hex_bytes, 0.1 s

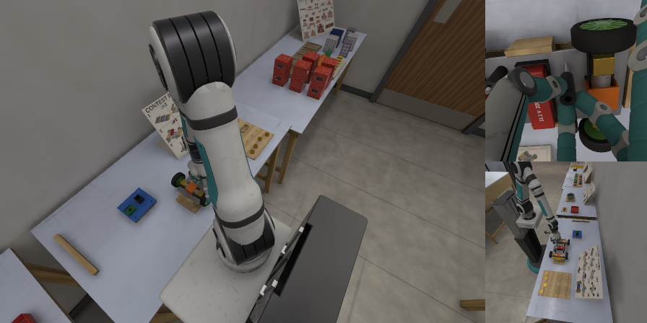R -161 756 454, -2 100 -1, -100 -2 6, 11, tips 0 -13 145, 95 -31 143, 9 12 145, -7 11 145, -89 -29 145. Base. Camera 1735, 0 81 59, 100 0 0

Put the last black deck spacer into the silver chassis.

7FC7FE869800800800FFF800800800800800800800800800800800800800800800800800800
